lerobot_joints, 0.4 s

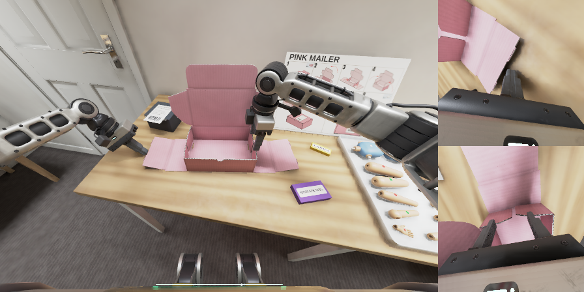R joints 72 31 -73 93 75 -97 -30, 470 -124 884, 1 1 -100, -100 2 -1, 66. L joints 56 59 -65 80 105 -74 26, 469 286 818, -1 -52 -85, -24 83 -51, 0. Torso joints 377. Base. Head 0 49. Camera 117 0 1247, 66 0 -75, 0 -100 0
{"right_j1.pos": 72.5, "right_j2.pos": 31.2, "right_j3.pos": -73.1, "right_j4.pos": 93.4, "right_j5.pos": 74.9, "right_j6.pos": -97.4, "right_j7.pos": -30.3, "right_grip.pos": 60, "left_j1.pos": 55.8, "left_j2.pos": 58.6, "left_j3.pos": -65.3, "left_j4.pos": 79.8, "left_j5.pos": 105.4, "left_j6.pos": -74.1, "left_j7.pos": 25.8, "left_grip.pos": 0, "t1.pos": 376.5, "forward.pos": 0.0, "left.pos": 0.0, "turn_left.pos": 0.0, "pan.pos": 0.0, "tilt.pos": 48.7}

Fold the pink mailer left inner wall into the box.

{"right_j1.pos": 71.4, "right_j2.pos": 31.0, "right_j3.pos": -73.9, "right_j4.pos": 92.7, "right_j5.pos": 74.6, "right_j6.pos": -96.6, "right_j7.pos": -30.8, "right_grip.pos": 61, "left_j1.pos": 55.1, "left_j2.pos": 58.4, "left_j3.pos": -62.6, "left_j4.pos": 81.6, "left_j5.pos": 110.2, "left_j6.pos": -74.2, "left_j7.pos": 26.5, "left_grip.pos": 0, "t1.pos": 375.7, "forward.pos": 0.0, "left.pos": 0.0, "turn_left.pos": 0.0, "pan.pos": 0.0, "tilt.pos": 48.7}
